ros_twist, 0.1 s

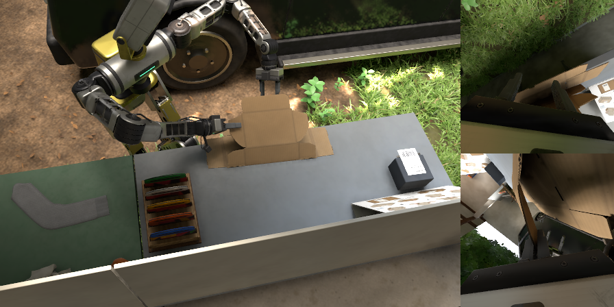R 457 150 868, 47 84 -27, -52 2 -86, 4. L 426 394 818, 49 -37 -79, 87 28 41, 60. Base. Camera 994 -538 2146, -32 39 -87, 72 70 5

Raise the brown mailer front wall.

right_twist: {linear: {x: 0.002, y: -0.003, z: 0.005}, angular: {x: -0.06, y: 0.11, z: 0.06}}
right_gripper: {position: 0.000}
left_twist: {linear: {x: 0.017, y: -0.017, z: -0.004}, angular: {x: 0.14, y: -0.26, z: -0.27}}
left_gripper: {position: 0.060}
cmd_vel: {linear: {x: 0.000, y: 0.000}, angular: {z: 0.00}}
